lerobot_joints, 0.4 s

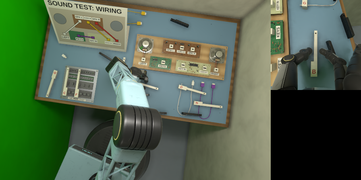R joints 5 45 26 115 116 -58 64, 621 17 39, 1 -55 -84, -100 -7 4, 22, tips 0 -24 176, 30 124 157, 0 22 179, -30 125 157. Torso joints 540. Base. Camera 500 14 1205, 6 3 -100, 39 -92 -1
{"j1.pos": 4.7, "j2.pos": 44.7, "j3.pos": 26.4, "j4.pos": 115.5, "j5.pos": 115.6, "j6.pos": -58.1, "j7.pos": 64.5, "grip.pos": 15, "thumb_x.pos": 0.0, "thumb_y.pos": -23.9, "thumb_z.pos": 176.2, "index_x.pos": 30.3, "index_y.pos": 124.5, "index_z.pos": 157.3, "middle_x.pos": 0.0, "middle_y.pos": 21.6, "middle_z.pos": 178.6, "ring_x.pos": -30.3, "ring_y.pos": 124.5, "ring_z.pos": 157.1, "t1.pos": 540.4, "forward.pos": 0.0, "left.pos": 0.0, "turn_left.pos": 0.0}

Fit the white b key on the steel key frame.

{"j1.pos": 4.2, "j2.pos": 45.9, "j3.pos": 25.8, "j4.pos": 115.3, "j5.pos": 114.7, "j6.pos": -57.4, "j7.pos": 65.6, "grip.pos": 15, "thumb_x.pos": 0.0, "thumb_y.pos": -24.2, "thumb_z.pos": 176.1, "index_x.pos": 30.3, "index_y.pos": 123.9, "index_z.pos": 157.8, "middle_x.pos": 0.0, "middle_y.pos": 21.9, "middle_z.pos": 178.5, "ring_x.pos": -30.3, "ring_y.pos": 124.9, "ring_z.pos": 157.4, "t1.pos": 540.5, "forward.pos": -0.1, "left.pos": 0.0, "turn_left.pos": 0.0}
